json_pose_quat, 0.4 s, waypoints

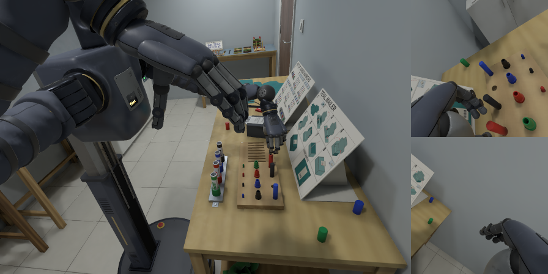R 410 -380 519, 0 0 -100, 100 0 0, 96, tips 15 -12 123, 21 106 124, 4 106 125, -13 107 122, -28 104 102. L 581 104 118, 0 0 -100, -22 97 0, 27, tips 14 -26 125, 24 -67 126, 7 -68 126, -10 -40 66, -22 -39 60. Base. Camera 475 -653 657, -17 84 -52, 98 12 -13
{"right": {"position": [0.410, -0.380, 0.519], "rotation": [0.000, -0.707, -0.707, 0.000], "gripper": 0.096, "thumb": [0.015, -0.012, 0.123], "index": [0.021, 0.106, 0.124], "middle": [0.004, 0.106, 0.125], "ring": [-0.013, 0.107, 0.122], "little": [-0.028, 0.104, 0.102]}, "left": {"position": [0.581, 0.104, 0.118], "rotation": [0.001, -0.113, 0.994, -0.001], "gripper": 0.027, "thumb": [0.014, -0.026, 0.125], "index": [0.024, -0.067, 0.126], "middle": [0.007, -0.068, 0.126], "ring": [-0.010, -0.040, 0.066], "little": [-0.022, -0.039, 0.060]}, "base": [0.000, 0.000, 0.000]}

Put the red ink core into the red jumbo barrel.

{"left": {"position": [0.581, 0.104, 0.095], "gripper": 0.017, "thumb": [0.015, -0.032, 0.125], "index": [0.024, -0.061, 0.126], "middle": [0.007, -0.063, 0.126], "little": [-0.021, -0.039, 0.059]}}
